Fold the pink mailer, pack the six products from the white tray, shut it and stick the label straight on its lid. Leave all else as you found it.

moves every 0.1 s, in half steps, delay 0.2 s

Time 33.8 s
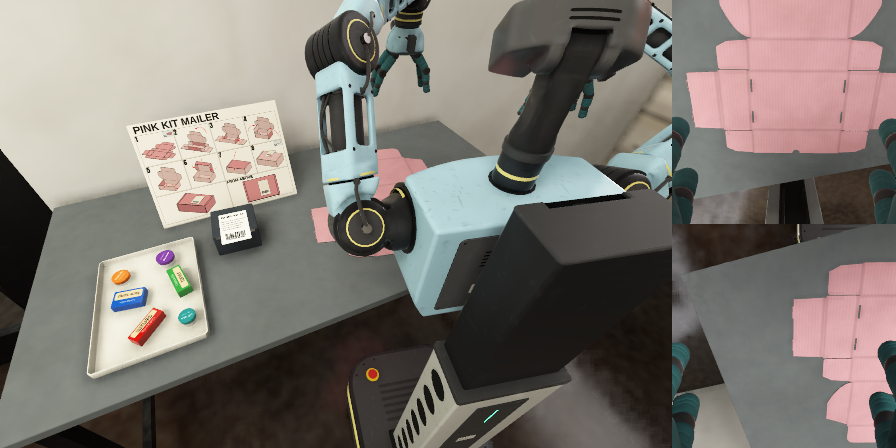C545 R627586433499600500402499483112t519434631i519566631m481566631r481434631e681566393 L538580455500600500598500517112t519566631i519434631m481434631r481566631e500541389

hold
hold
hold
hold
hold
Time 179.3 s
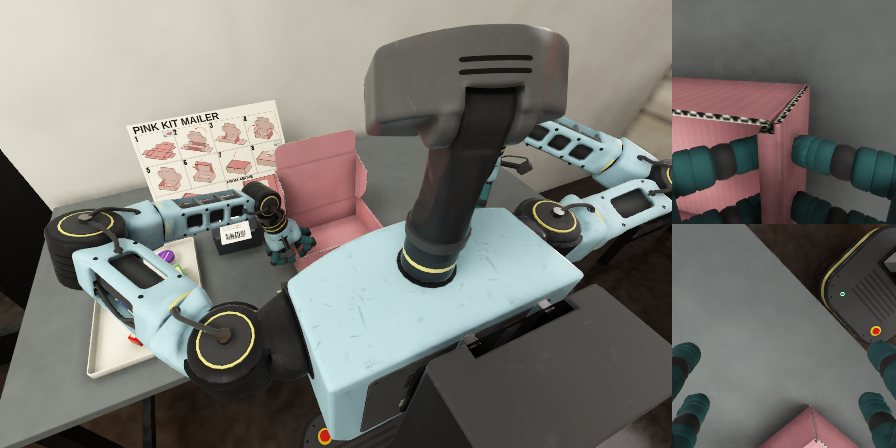C545 R577624397501600500463501407102t519441631i519559631m481558631r481441631e641591362 L472664388526596510412528462005t519510608i519489608m481489608r481510608e410587327

hold
hold
hold
Lt500497500i500507497m500507496r500493497
Lt500506511i500499509m500499508r500502509
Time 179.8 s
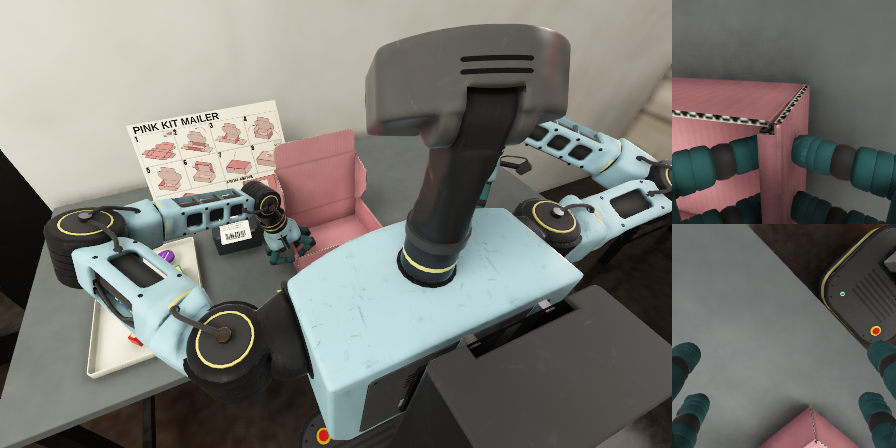C545 R577624397501600500463501407102t519441631i519559631m481558631r481441631e641591362 L472664388525596510412527462005t519510608i519489608m481489608r481511608e410587327

Lt500525522i500477522m500477522r500524522
Lt500546522i500454522m500454523r500546523
Lt500547511i500453514m500453514r500547514
Lm500467504r500532504
Li500485499r500515499
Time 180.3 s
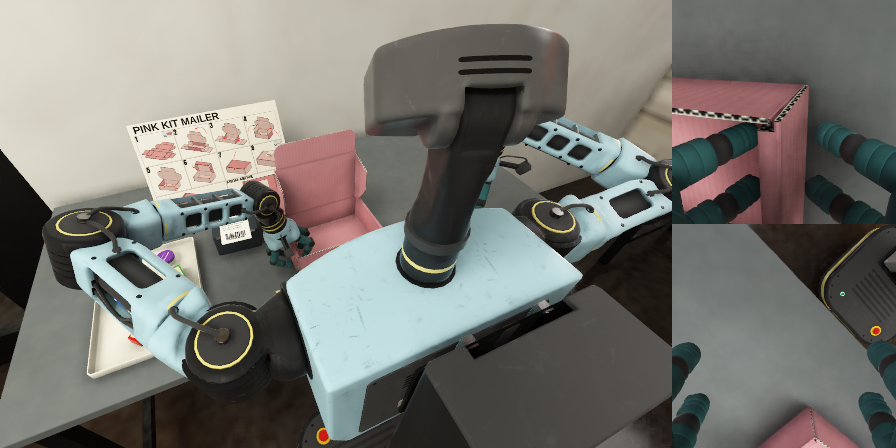C545 R577624397501600500463501407102t519441631i519559631m481558631r481441631e641591362 L472664388525596510412527462067t519544632i519461632m481461632r481539632e410587327

Lt500505499i500491498m500490498r500510498
hold
L497484495t500490500i500508499m500507499r500492499
L493448490t500488500i500511500m500511500r500489500
L487412482500502500500t500489500i500511500m500511500r500489500
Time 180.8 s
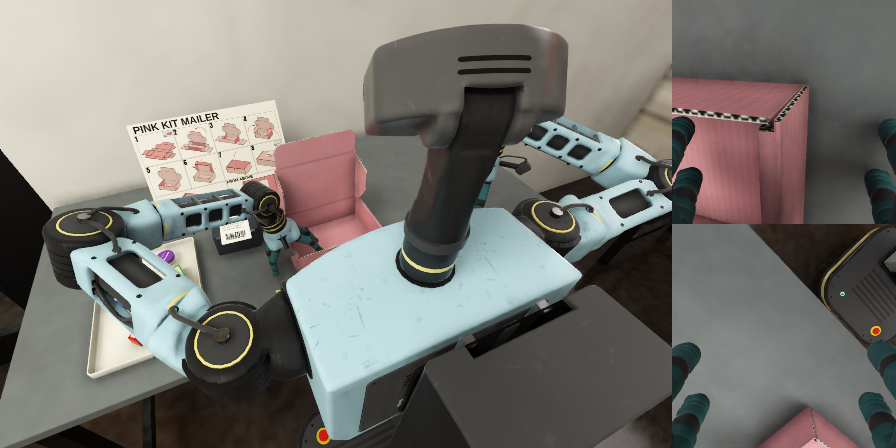C545 R577624397501600500463501407102t519441631i519559631m481558631r481441631e641591362 L472664388526596510412528462112t519566631i519436631m481435631r481565631e410587327

L476394474501508502500t500489499i500510499m500510499r500489499
L459406462500522504500t500488500i500510500m500510500r500489500
L430440447502544508500t500488500i500511500m500511500r500489500
L406472435503564512500t500488500i500512500m500511500r500488500
L393492427504576513500t500488500i500511500m500511500r500489500
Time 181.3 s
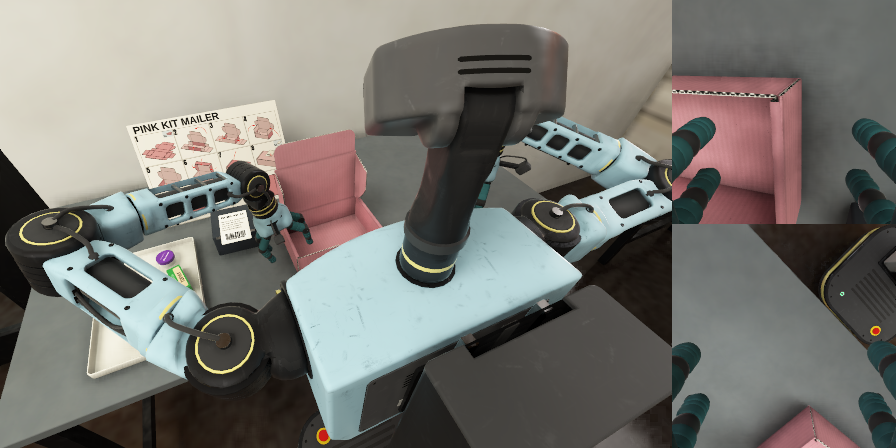C545 R577624397501600500463501407102t519441631i519559631m481558631r481441631e641591362 L467646383525596510409526469076t519545631i519453631m481452631r481547631e406581316

L390502425503582516500t500490500i500511500m500511500r500489500
L390504425503582516500t500495500i500505500m500510500r500495500e483512410
L388504426504582518500t500497500i500505500m500505500r500495500
L388504426504582518500
L389506423504582518500t500494499i500509498m500507498r500491498
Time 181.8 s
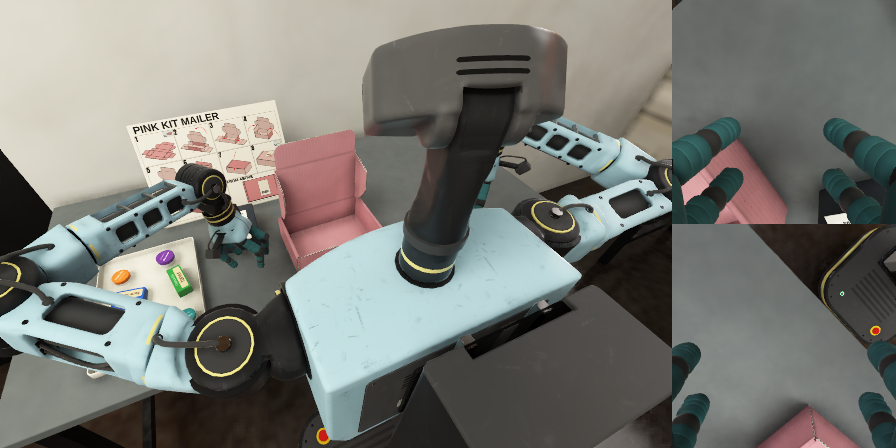C545 R577624397501600500463501407102t519441631i519559631m481558631r481441631e641590362 L443644367518598502405517526049t519531631i519466631m481467632r481533631e401584295

L389506423504582518500t500499500i500502500m500502500r500498500
L389504423504580518500t500501500m500501500
L389504423504580518500
L402504432503570514500i500499500
L438502455501546511500
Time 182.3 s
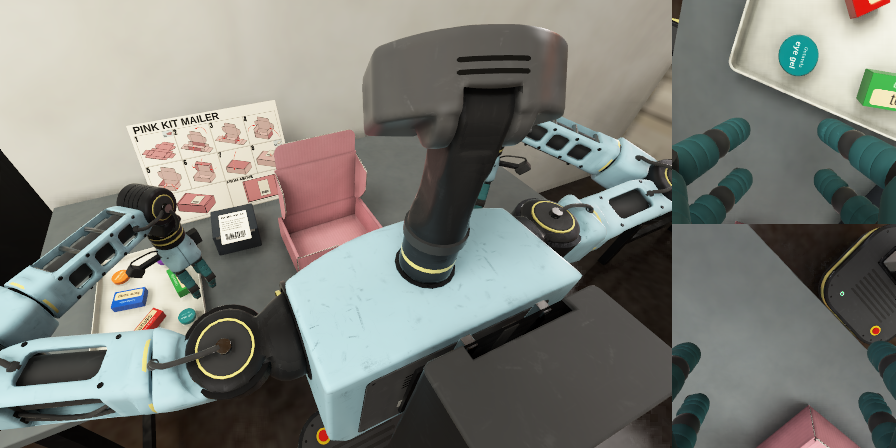C545 R577624397501600500463501407102t519441631i519559631m481558631r481441631e641590362 L418645351506600500437504577042t519529631i519471631m481471631r481529631e402591274

hold
hold
hold
hold
L501500497
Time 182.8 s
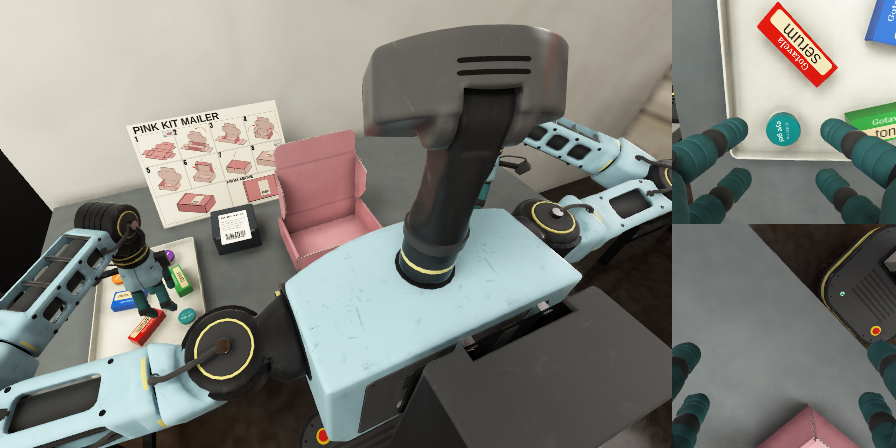C545 R577624397501600500463501407102t519441631i519559631m481558631r481441631e641590363 L408646344500600500459500591044t519530631i519470631m481470631r481529631e404593268

L501502497t500499500i500501500
L511530504
L525566510
L528586511
L521586507
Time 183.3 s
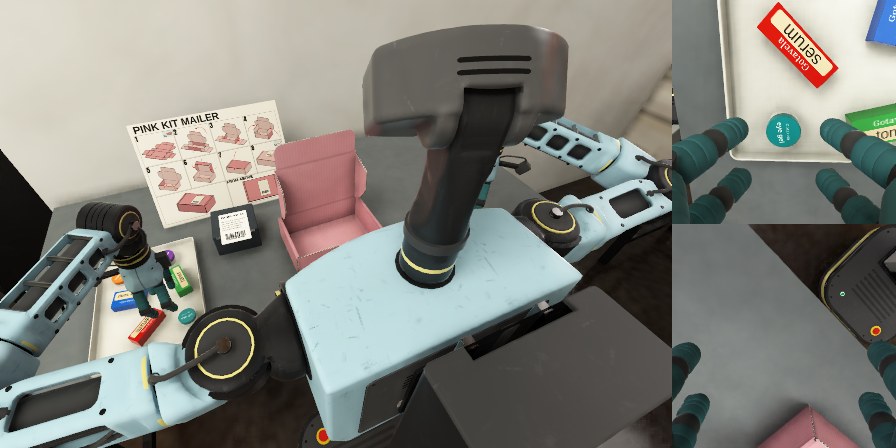C545 R577624397501600500463501407102t519441631i519559631m481558631r481441631e641590362 L409648344500600500459500591043t519529631i519471631m481470631r481529631e404593269

L512576501
L505568497
L501546497
hold
L502506499
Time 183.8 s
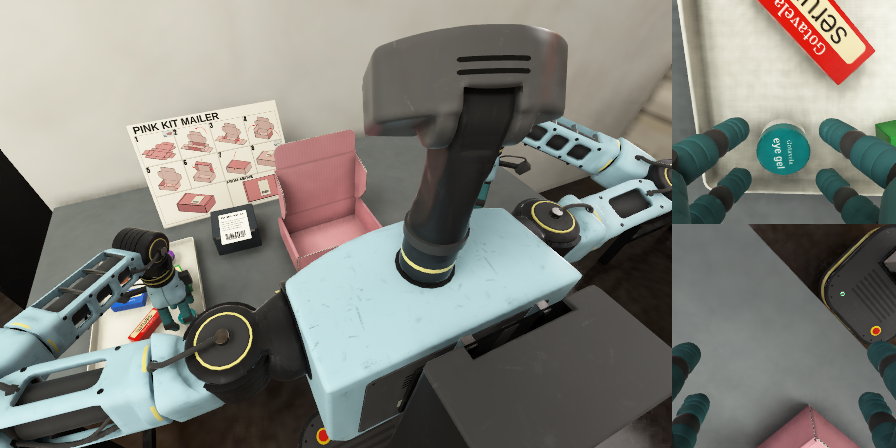C545 R577624397501600500463501407102t519441631i519559631m481558631r481441631e641590362 L412666346500600499459501591042t519529631i519471631m481470631r481529631e403594272

L502500499
hold
Lt500497500i500504500m500504500r500496500
Lt500495500i500505500m500505500r500495500
Li500505500m500505500r500494500
Lt500495500i500505500m500505500r500494500
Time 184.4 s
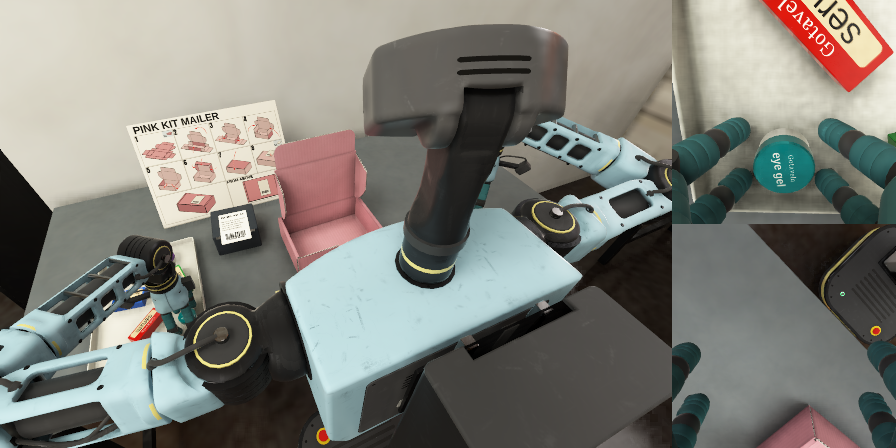C545 R577624397501600500463501407102t519441631i519559631m481558631r481441631e641590362 L412668346500600500459500591037t519527631i519473631m481473631r481527631e403594272

Lt500495500i500505500m500505500r500494500
Lt500495500i500505500m500505500r500494500
Lt500495500i500505500m500505500r500494500
Lt500495500i500505500m500505500r500494500
Lt500495500i500505500m500505500r500494500
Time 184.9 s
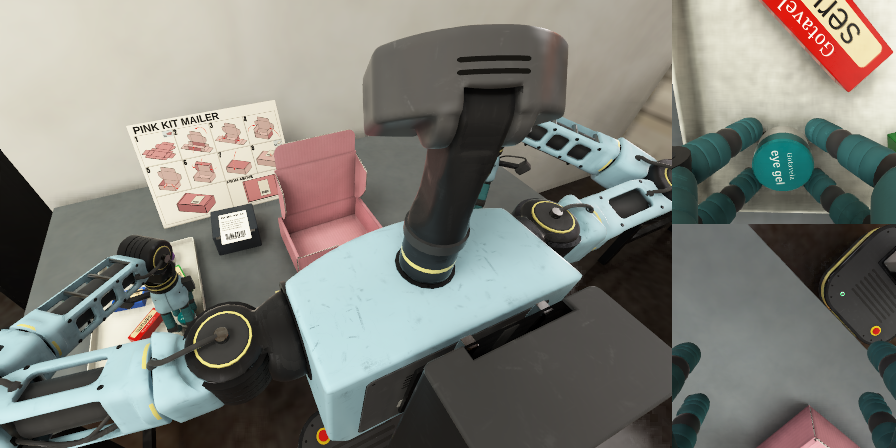C545 R577624397501600500463501407102t519441631i519559631m481558631r481441631e641590362 L412668346500600500459500591023t519519631i519480631m481480631r481519631e403594272

Lt500498500i500500499m500501500r500499500
Lt500497499i500507498m500507498r500492497
Lt500492496i500515494m500515494r500485493
L501496497t500488495i500521491m500521491r500479490
L500464500m500519492
L500420500i500519492r500481492
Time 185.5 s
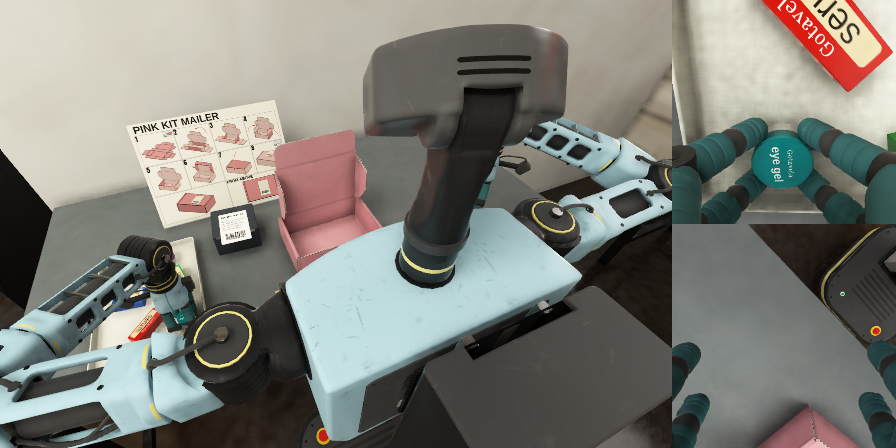C545 R577624397501600500463501407102t519441631i519559631m481558631r481441631e641590362 L412668346500600500459500591015t519515630i519483631m481483631r481515631e403594272

L500386500
L501376497i500517493m500516493
L503406496
L501450497
hold
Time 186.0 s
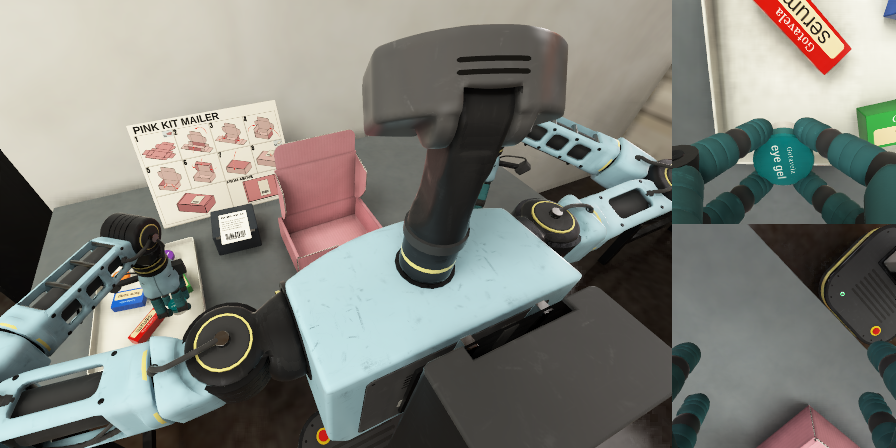C545 R577624397501600500463501407102t519441631i519559631m481558631r481441631e641590362 L412649346500600501459499591012t519513630i519485630m481486630r481514630e403592270

hold
hold
L501498497
B497493500
B492480500
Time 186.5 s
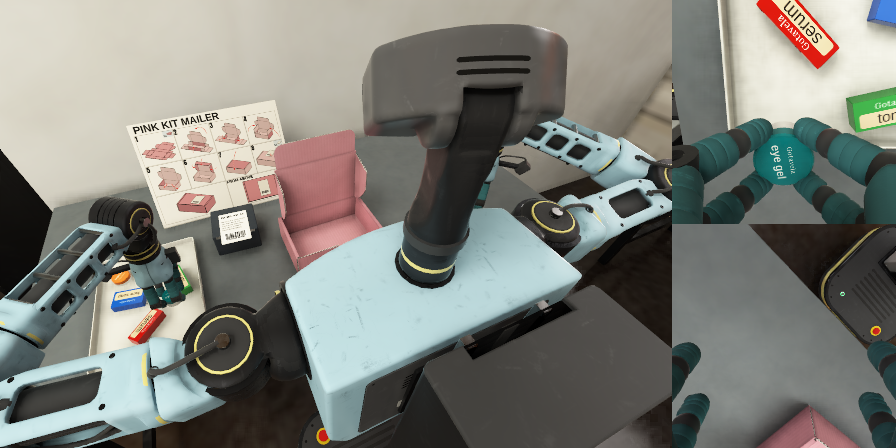C545 R577624397501600500463501407102t519441631i519559631m481558631r481441631e641590362 L412645346500600500459500591012t519513630i519485630m481486630r481514630e403592270

B487466500
B485458500
B485460501
B489470501
hold
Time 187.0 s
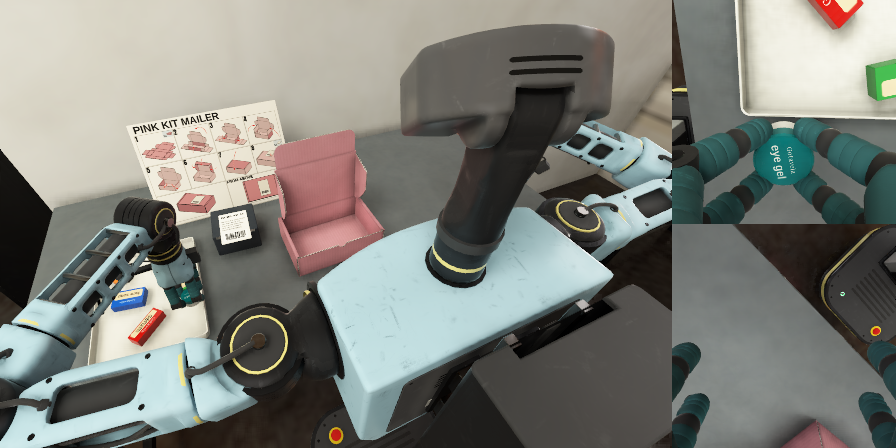C545 R593624398501600500463501407102t519441631i519559631m481558631r481441631e659591363 L428645346500600500459500591012t519513630i519485630m481486630r481514630e421592271

hold
hold
hold
hold
hold
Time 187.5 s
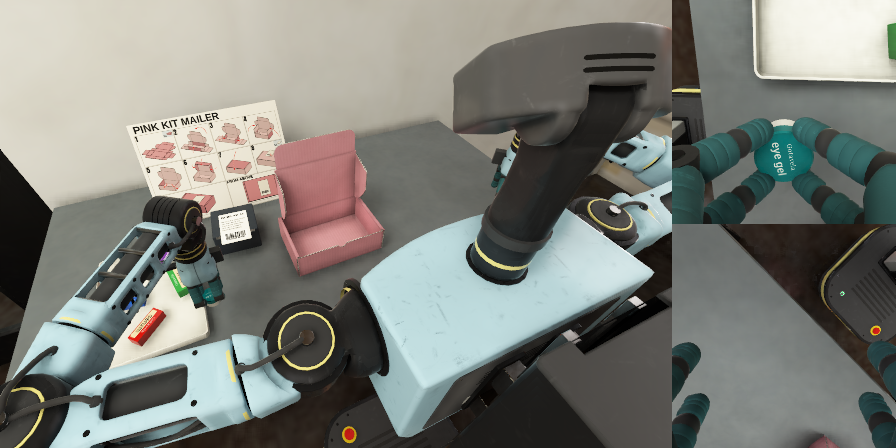C545 R597623398501600500463501407102t519441631i519559631m481558631r481441631e662590364 L432646347501600500459500591011t520513630i519486630m481487630r481513630e424592271

hold
Lt498492497i501516493m501514494r501483492
hold
hold
hold
